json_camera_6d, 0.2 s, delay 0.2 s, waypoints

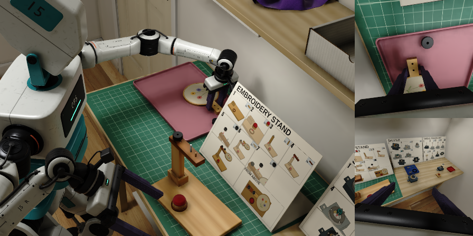R -54 233 1152, 77 51 39, -6 65 -76, 128. L 150 -55 1972, -12 60 79, -86 34 -39, 45. Base. Camera 1275, 0 -76 -65
{"right": {"position": [-0.054, 0.233, 1.152], "rotation": [0.641, -0.557, -0.528, -0.055, 0.653, -0.756], "gripper": 0.128}, "left": {"position": [0.150, -0.055, 1.972], "rotation": [0.503, 0.722, -0.475, -0.856, 0.340, -0.389], "gripper": 0.045}, "base": [0.000, 0.000, 0.000]}

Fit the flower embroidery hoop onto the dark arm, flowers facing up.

{"right": {"position": [-0.054, 0.233, 1.153], "rotation": [0.641, -0.557, -0.528, -0.055, 0.652, -0.756], "gripper": 0.128}, "left": {"position": [0.150, -0.052, 1.975], "rotation": [0.503, 0.721, -0.476, -0.857, 0.343, -0.385], "gripper": 0.005}, "base": [0.000, 0.000, 0.000]}
